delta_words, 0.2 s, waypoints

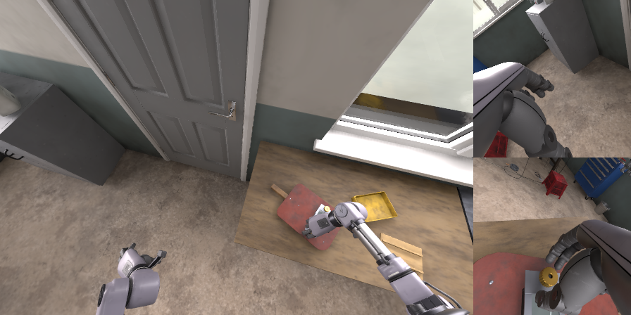R 351 895 73, 1 100 0, -93 1 -36, 41, tips 15 19 124, 23 75 125, 5 75 125, -11 41 64, -27 38 58. L -348 774 -18, -4 99 12, 92 9 -39, 96, tips 15 12 123, 26 -105 124, 5 -106 125, -16 -106 122, -40 -102 103. Base. Head -15 63. Camera 952, 0 89 45, 100 0 0

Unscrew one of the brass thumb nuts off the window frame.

R right 1 up 1 cw 29 close 1t500500500i500501499m500500500r500499501l500499502 L right 0 tipaway 0 B500500500
